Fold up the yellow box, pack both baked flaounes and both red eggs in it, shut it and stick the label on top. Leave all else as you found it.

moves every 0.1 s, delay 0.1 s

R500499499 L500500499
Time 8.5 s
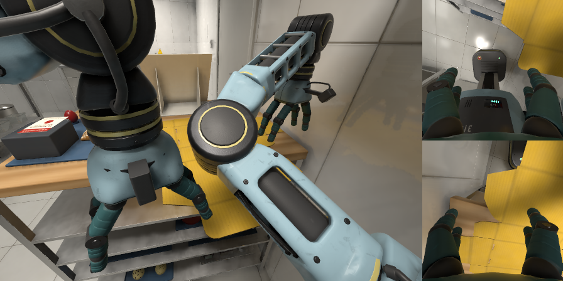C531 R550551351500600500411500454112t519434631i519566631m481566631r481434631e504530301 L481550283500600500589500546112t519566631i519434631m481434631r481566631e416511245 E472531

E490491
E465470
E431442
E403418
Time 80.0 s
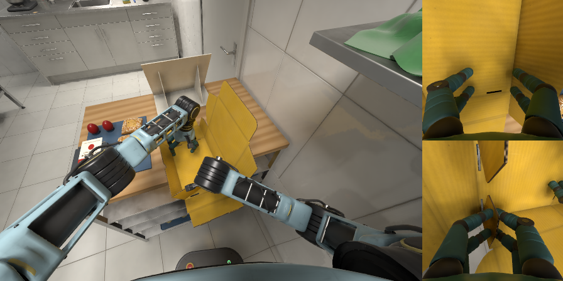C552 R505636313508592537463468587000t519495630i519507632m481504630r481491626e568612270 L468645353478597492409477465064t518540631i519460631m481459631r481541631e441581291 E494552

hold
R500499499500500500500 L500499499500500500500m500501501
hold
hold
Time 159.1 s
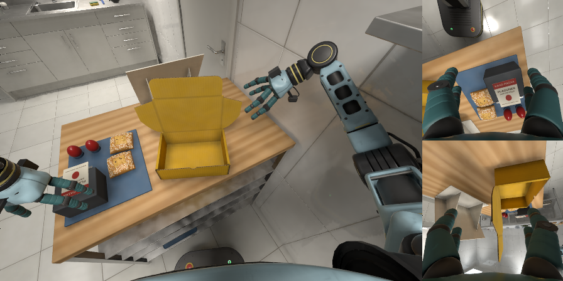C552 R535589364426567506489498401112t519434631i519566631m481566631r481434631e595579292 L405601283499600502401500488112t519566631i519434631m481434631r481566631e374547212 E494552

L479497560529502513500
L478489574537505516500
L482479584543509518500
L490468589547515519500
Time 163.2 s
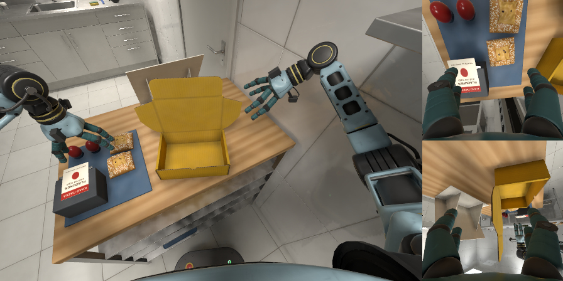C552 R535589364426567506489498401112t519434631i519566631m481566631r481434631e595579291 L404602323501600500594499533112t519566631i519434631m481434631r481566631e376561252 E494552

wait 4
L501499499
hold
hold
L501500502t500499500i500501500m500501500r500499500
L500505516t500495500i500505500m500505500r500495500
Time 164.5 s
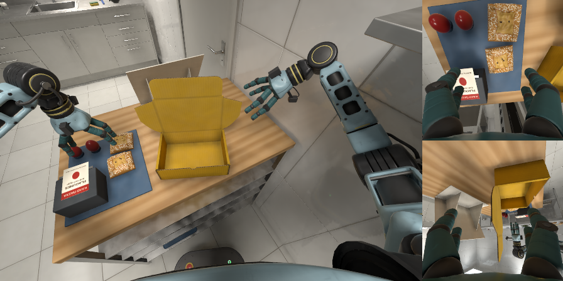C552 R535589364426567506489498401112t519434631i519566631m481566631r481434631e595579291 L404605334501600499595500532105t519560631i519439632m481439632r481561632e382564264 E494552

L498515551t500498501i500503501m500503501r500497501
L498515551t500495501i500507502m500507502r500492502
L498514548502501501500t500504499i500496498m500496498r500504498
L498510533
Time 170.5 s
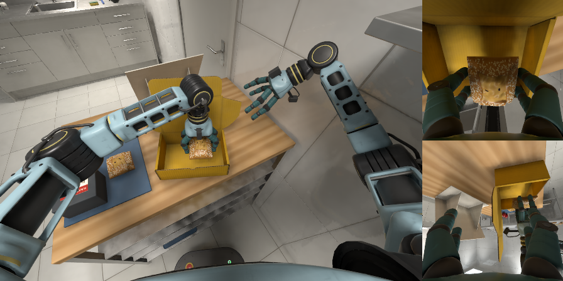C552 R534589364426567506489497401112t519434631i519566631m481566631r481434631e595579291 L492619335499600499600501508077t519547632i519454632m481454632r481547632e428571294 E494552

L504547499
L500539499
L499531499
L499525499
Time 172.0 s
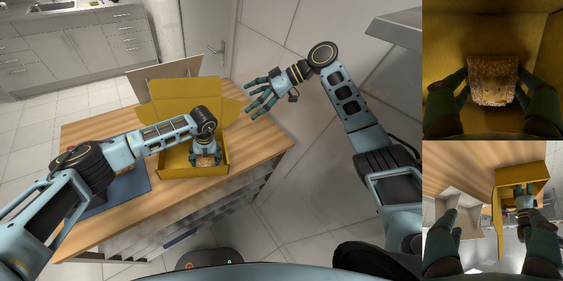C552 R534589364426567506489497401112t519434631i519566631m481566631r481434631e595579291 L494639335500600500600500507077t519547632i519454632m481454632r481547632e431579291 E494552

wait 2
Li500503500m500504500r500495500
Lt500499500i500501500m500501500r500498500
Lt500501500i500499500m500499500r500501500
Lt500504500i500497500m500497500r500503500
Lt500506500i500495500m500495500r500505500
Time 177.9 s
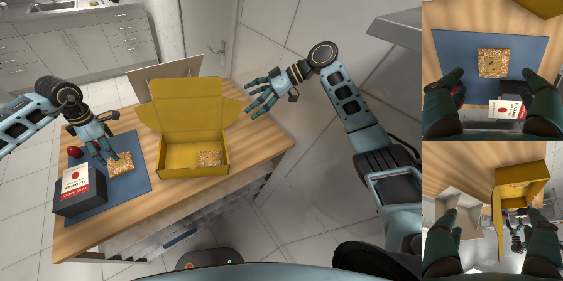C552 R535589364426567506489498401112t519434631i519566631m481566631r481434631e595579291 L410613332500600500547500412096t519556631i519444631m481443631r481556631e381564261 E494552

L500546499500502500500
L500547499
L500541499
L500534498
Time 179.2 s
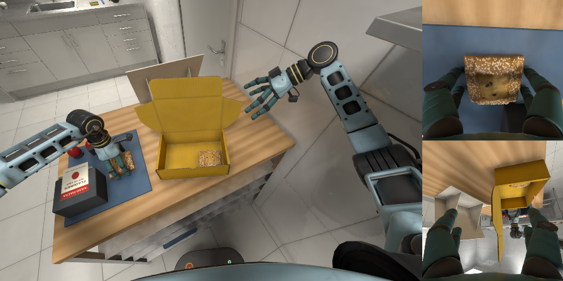C552 R535589364426567506489498401112t519434631i519566631m481566631r481434631e595579291 L410638332500600500546500411104t519560631i519440631m481440631r481560631e383571261 E494552

hold
Lt500488500i500511500m500512500r500488500
Lt500499500i500501500m500501500r500499500
Lt500497501i500506501m500507501r500494501
Lt500493501i500512502m500513502r500489502
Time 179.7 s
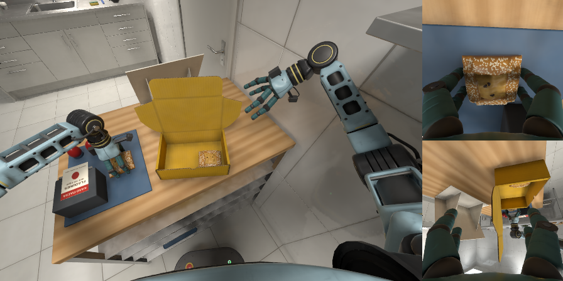C552 R535589364426567506489498401112t519434631i519566631m481566631r481434631e595579291 L410638332500600500546500411087t519551631i519447631m481448631r481551631e383571261 E494552

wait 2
L500493499r500490501
L500486499i500509501m500510501
L500480499
L501476499m500508500
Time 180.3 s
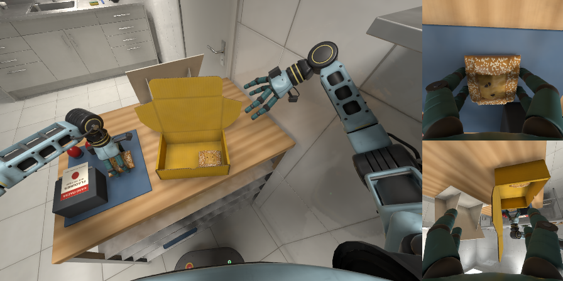C552 R535589364426567506489497401112t519434631i519566631m481566631r481434631e595579291 L410636332500600500546500411082t519548631i519451632m481452632r481549632e382570261 E494552

L501469499
L501461499500499500500
L502451499500496500500i500506500
L506444499500491500500
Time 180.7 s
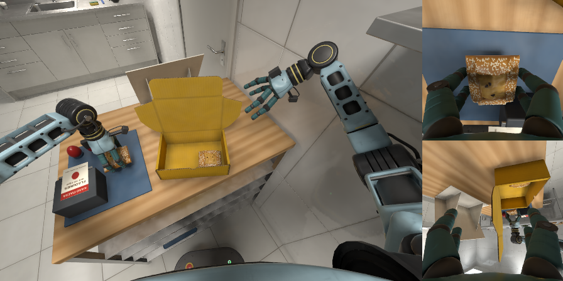C552 R535589364426567506489497401112t519434631i519566631m481566631r481434631e595579291 L410625332500600500546500411079t519547632i519452632m481453632r481548632e381567261 E494552

L522451498500480501500r500492500
L541463497500470502500
L557481498501463502500
L565492500501461502500
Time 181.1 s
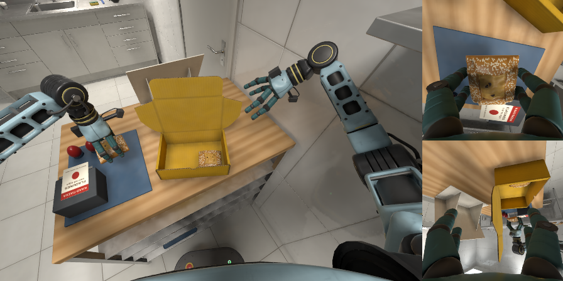C552 R535589364426567506489498401112t519434631i519566631m481566631r481434631e595579291 L419610332498600501567502425078t519547632i519453632m481453632r481547632e384565266 E494552

L569499501501461502500
L570501502501461502500
L570501502501460502500e540503539
L570501502502461502500e541493538
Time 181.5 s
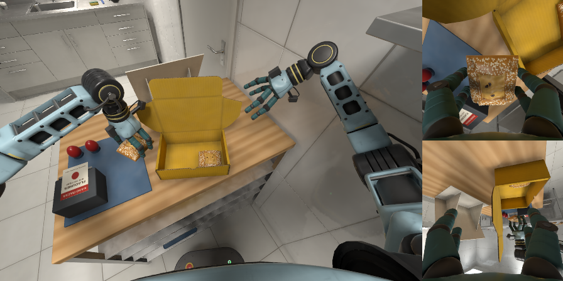C552 R535589364426567506489497401112t519434631i519566631m481566631r481434631e595579291 L439609332496600500591504458077t519546632i519453632m481454632r481546632e391568275 E494552

L568504502502465502500e542489535
L564510502502471501500
L550524502501481500500
L533538501
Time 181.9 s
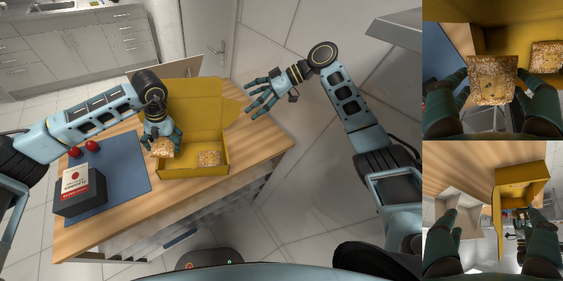C552 R534589364426567506489498401112t519434631i519566631m481566631r481434631e595579291 L465612333493600500600507503077t519546632i519453632m481454632r481546632e409567289 E494552

L516543499
L505540498
L500531498
L498523498
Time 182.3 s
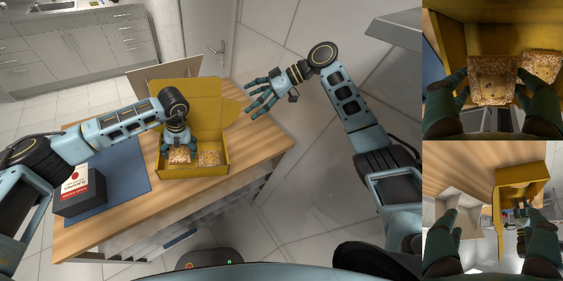C552 R534589364426567506489497401112t519434631i519566631m481566631r481434631e595579291 L471626333493600499599507508077t519546632i519453632m481454632r481546632e413572289 E494552

L499513499
L499506499
hold
hold
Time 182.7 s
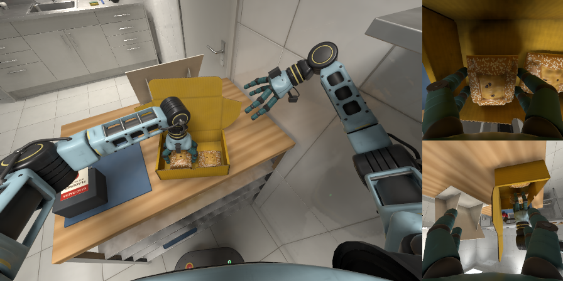C552 R535589364426567506489497401112t519434631i519566631m481566631r481434631e595579291 L471631334493600499599507508077t519546632i519453632m481454632r481546632e413574288 E494552

hold
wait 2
L499500499
L499503499
L499505498
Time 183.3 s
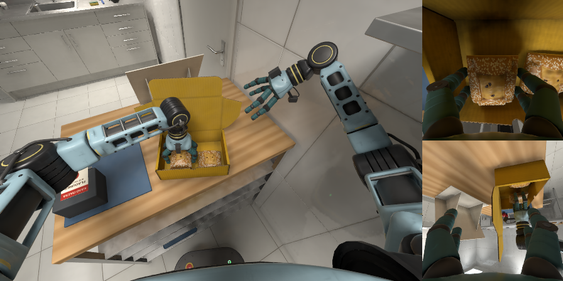C552 R535589364426567506489497401112t519434631i519566631m481566631r481434631e595579291 L471631334493600499599507508077t519546632i519453632m481454632r481546632e413574288 E494552

L499506498
L499506499
L499506499
L499506499
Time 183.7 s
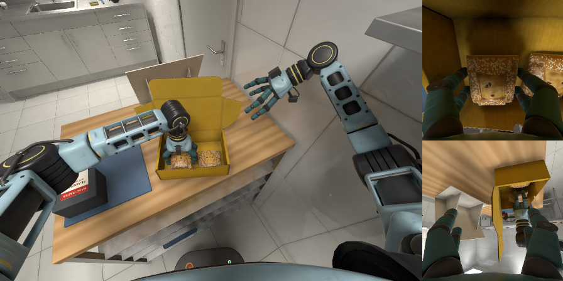C552 R535589364426567506489497401112t519434631i519566631m481566631r481434631e595579291 L471634334493600499599507508077t519546632i519453632m481454632r481546632e413575288 E494552

L499506499
L499506499
L499505498
hold
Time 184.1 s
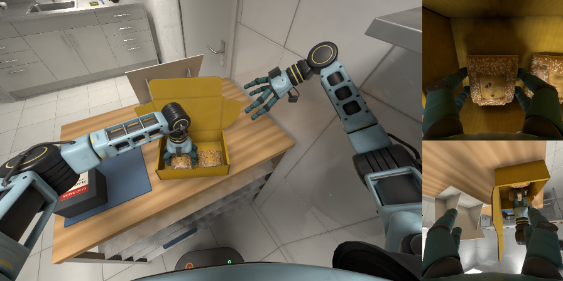C552 R535589364426567506489497401112t519434631i519566631m481566631r481434631e595579291 L471636334493600499599507508077t519546632i519453632m481454632r481546632e413575288 E494552

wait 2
L500499499i500504500m500504500r500495500
Lt500499500i500501500m500501500r500498500
Lt500501500i500499500m500499500r500501500
Lt500504500i500497500m500497500r500503500
Lt500506500i500495500m500495500r500505500
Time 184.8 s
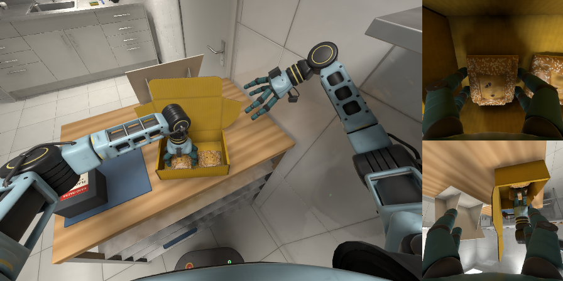C552 R535589364426567506489497401112t519434631i519566631m481566631r481434631e595579291 L471637334493600499599507508078t519546632i519452632m481453632r481547632e414576288 E494552

Lt500508500i500494500m500492500r500508500
Li500494500
Li500496499r500505499
Lt500502499i500497499m500497499
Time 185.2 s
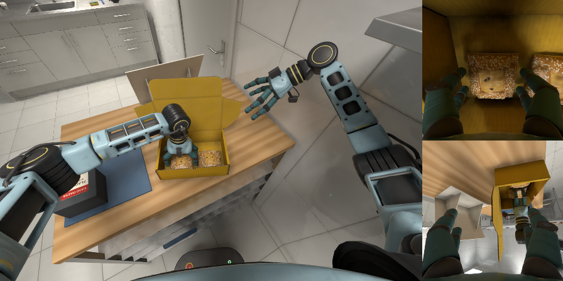C552 R535589364426567506489497401112t519434631i519566631m481566631r481434631e595579291 L471636334493600499599507508092t519555632i519446632m481446632r481554632e413576288 E494552

hold
hold
hold
L500482499
L500464499
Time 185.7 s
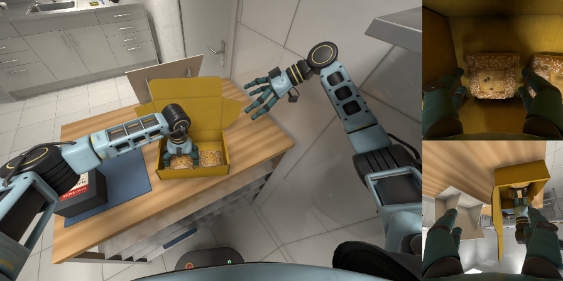C552 R535589364426567506489497401112t519434631i519566631m481566631r481434631e595579291 L471635334493600499599507508096t519556631i519444631m481444631r481556631e413575288 E494552

L498450499
L497449499
L496463499
hold
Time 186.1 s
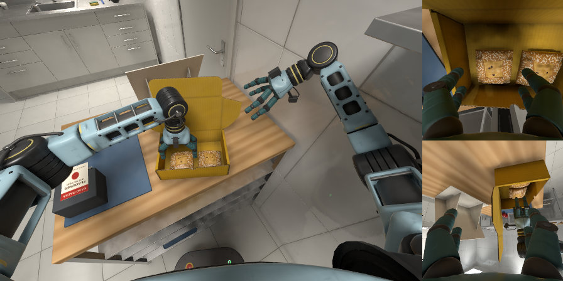C552 R535589364426567506489497401112t519434631i519566631m481566631r481434631e595579291 L471619334493600500600506508096t519556631i519444631m481444631r481556631e412569289 E494552

hold
hold
hold
hold
L478486497504498500500t500493500i500506500m500507500r500494500
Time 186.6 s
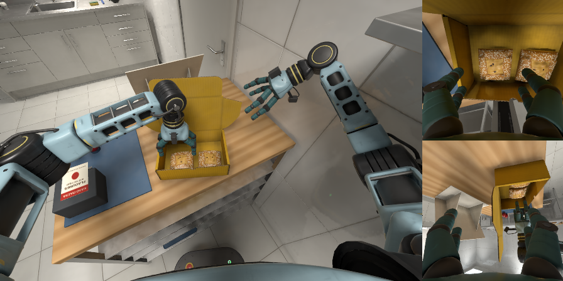C552 R534589364426567506489497401112t519434631i519566631m481566631r481434631e595579291 L470618334493600499599507508096t519556631i519444631m481444631r481556631e412568289 E494552

L455475495508496499500t500487500i500512500m500513500r500488500
L433474493512495498500t500487500m500513500r500488500
L423483492513495498500t500487500i500511500m500512500r500488500
L419491492513494499500t500494500i500511500m500505500r500489500
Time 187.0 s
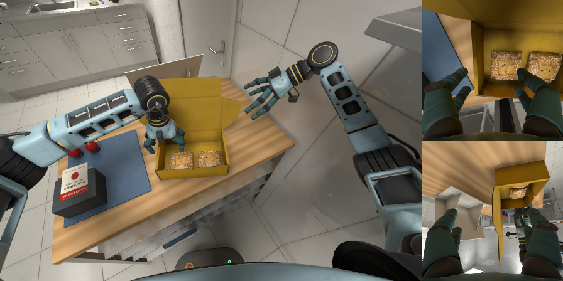C552 R534589363426567506489497401112t519434631i519566631m481566631r481434631e595579291 L455611333495599509599504512073t519544631i519454631m481455631r481545631e394565279 E494552

L419495494512494499500t500495500i500505500m500505500r500495500
L419497496512494499500t500497500i500505500m500505500r500495500
L420499498513494499500t500497500i500503500m500505500r500496500
L419501501513494499500t500492499i500512499m500512499r500488499
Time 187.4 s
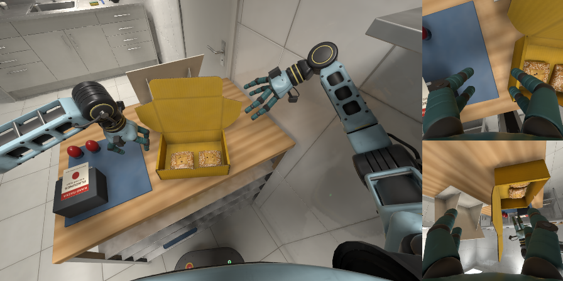C552 R535589364426567506489497401112t519434631i519566631m481566631r481434631e595579291 L428610332496597524598499520059t519537631i519462631m481461631r481538631e379561258 E494552

L420503503513494499500t500497500i500504500m500504500r500496500
L419504506513494499500t500501500i500499500m500499500r500502500
L420504506514494499500i500496500
L420504507514494499500
